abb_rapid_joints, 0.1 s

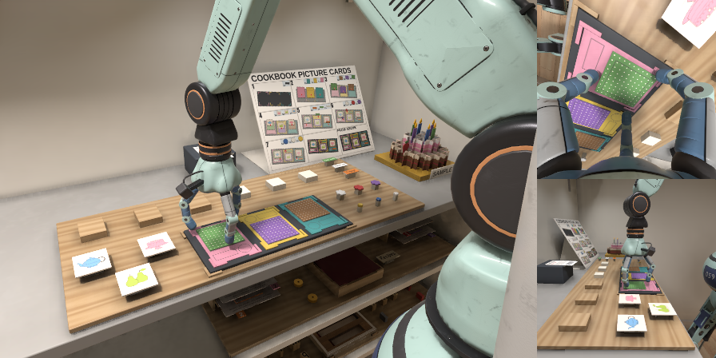R joints -1 33 110 0 29 16, 448 5 50, 0 0 -100, 96 -27 0, 89, tips 0 -51 146, 46 27 146, -45 27 147. Torso joints 280. Base. Camera -57 387 460, 62 -65 -44, -71 -70 2
MoveAbsJ [-0.6,33.1,110.3,-0.1,29.2,16.2], vmax, fine, tool0;
g_MoveTo 88.7;
Set_thumb [0.0,-51.3,146.2];
Set_index [45.8,26.9,146.4];
Set_middle [-45.4,26.6,146.7];
Set_torso [280.0];
Set_base [0.0,0.0,0.0];

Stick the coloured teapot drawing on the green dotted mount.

MoveAbsJ [-3.2,30.4,108.4,-0.7,34.0,19.2], vmax, fine, tool0;
Set_thumb [0.0,-51.5,146.2];
Set_index [45.5,25.7,146.4];
Set_middle [-46.0,26.9,146.6];
Set_base [-0.1,-0.1,0.0];
